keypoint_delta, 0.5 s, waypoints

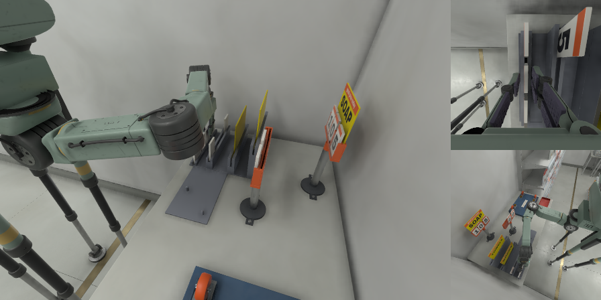R -67 484 780, 5 98 20, 96 0 -28, 22. Base. Camera 562, 1 61 79, 100 -2 0

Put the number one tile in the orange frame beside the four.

R500503499522499494480499506 B500500500
